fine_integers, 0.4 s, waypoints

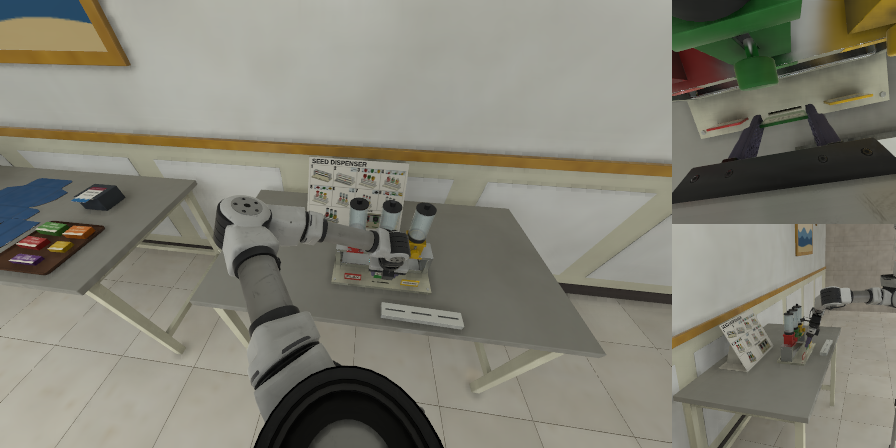R 704 -98 75, 30 -1 -96, -2 -100 0, 59. Base. Head 7 44. Camera 252 10 720, 72 9 -69, 12 -99 0
70368,-9759,7456,31012,-265,4689,5889,0,0,0,1200,7604

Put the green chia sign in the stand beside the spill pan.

70644,-9559,6089,31019,-271,4726,5078,-1,-22,-1,1210,7604
